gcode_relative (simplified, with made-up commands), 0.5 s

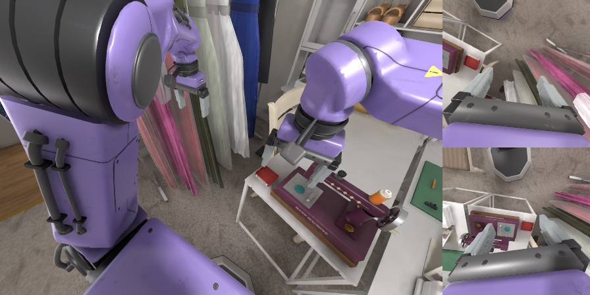R 350 12 444, 1 0 -100, 0 100 0, 94. L 450 367 429, 1 0 -100, 0 100 0, 94. Base. Camera 108 42 720, 58 35 -73, 52 -85 0

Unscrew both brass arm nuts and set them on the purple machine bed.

T1 G91 G1 X0.8 Y-0.1 Z0.3
T2 G91 G1 X0.8 Y-0.6 Z0.1
M100 (base) 118.8 -6.9 -6.8
